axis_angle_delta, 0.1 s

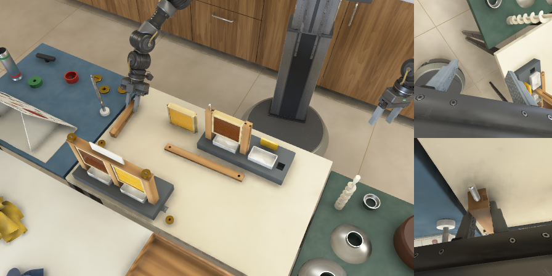R 530 -672 18, 57 -8 -82, 13 99 -1, 26. L 471 296 189, 33 -19 -93, 58 -73 36, 86. Base. Camera 1404 -72 1210, -55 -17 -82, -28 96 -1

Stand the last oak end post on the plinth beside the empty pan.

right position: 0.0 0.0 0.2; rotation: -0.66 -0.69 -0.30 0.1; gripper: 0.0
left position: 0.0 0.0 0.0
base: 0.0 0.0 0.0
